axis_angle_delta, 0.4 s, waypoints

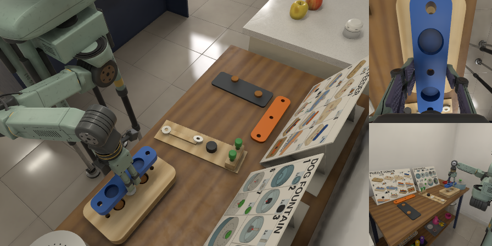R 598 -252 975, 0 0 -100, -100 2 0, 56. Base. Camera 993 -408 1689, -41 45 -80, 80 59 -8

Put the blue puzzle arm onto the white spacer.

position: 0.0 -0.4 -1.3; rotation: -1.00 0.07 -0.01 0.2; gripper: 4.6
base: 0.0 0.0 0.0
